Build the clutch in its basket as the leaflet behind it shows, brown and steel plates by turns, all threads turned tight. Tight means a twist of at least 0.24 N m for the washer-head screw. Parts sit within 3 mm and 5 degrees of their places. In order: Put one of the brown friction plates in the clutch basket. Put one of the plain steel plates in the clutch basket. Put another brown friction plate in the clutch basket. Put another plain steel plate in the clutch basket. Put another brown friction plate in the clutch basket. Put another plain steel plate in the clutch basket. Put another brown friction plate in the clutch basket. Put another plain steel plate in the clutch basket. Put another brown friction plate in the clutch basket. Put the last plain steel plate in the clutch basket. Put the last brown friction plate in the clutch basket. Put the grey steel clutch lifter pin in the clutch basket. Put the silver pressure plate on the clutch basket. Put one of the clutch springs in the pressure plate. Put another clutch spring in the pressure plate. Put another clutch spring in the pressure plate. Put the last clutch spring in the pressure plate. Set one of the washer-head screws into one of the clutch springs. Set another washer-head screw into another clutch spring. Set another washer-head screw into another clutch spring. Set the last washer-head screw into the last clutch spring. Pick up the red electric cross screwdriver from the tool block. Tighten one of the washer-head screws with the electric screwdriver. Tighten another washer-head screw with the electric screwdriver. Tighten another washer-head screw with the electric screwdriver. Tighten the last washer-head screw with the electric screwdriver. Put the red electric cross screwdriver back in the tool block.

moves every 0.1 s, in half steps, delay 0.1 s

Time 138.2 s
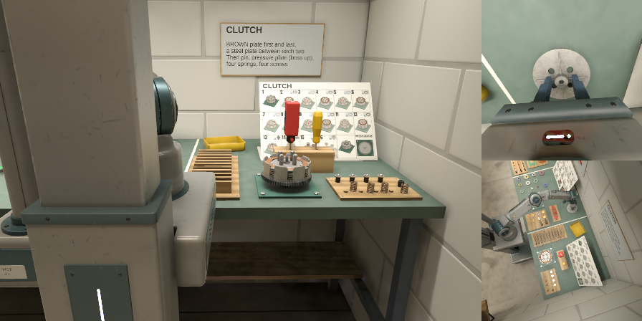C518 R419597583500600505400500506025e417514494

R500502500
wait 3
R502458499
R507420496e494454485
R532418472
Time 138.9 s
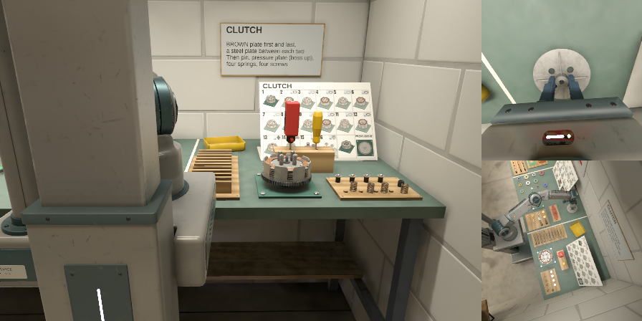C518 R419592583500600505400500506025e416509493

R559452444
R574468429
R578470428500498500500
R576470429
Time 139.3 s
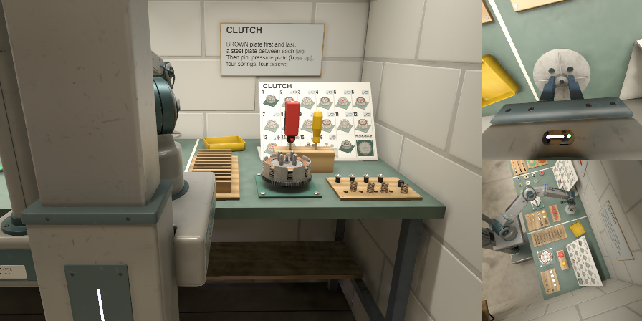C518 R432582571500600506400500506025e414490485

R576472429498498501500e512434468
R576472429e516440468
R576472431e522442469
R578470430500498500500e526444468
